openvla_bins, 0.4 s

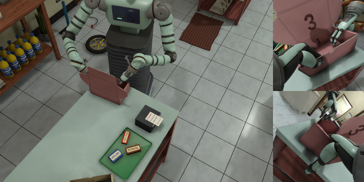R -272 -46 1723, 8 63 77, 88 32 -36, 81, tips 13 -16 100, 18 96 100, 3 95 102. L -107 -63 1684, -38 37 84, 47 -71 53, 0, tips 15 -34 104, 18 -43 105, 6 -43 104. Base. Camera 2180, 2 -59 -80

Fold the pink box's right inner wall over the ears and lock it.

128 112 104 128 128 128 255 128 128 128 128 128 128 128 128 128 128 129 127 128 128 128 0 126 154 144 130 109 139 129 119 133 128 128 128
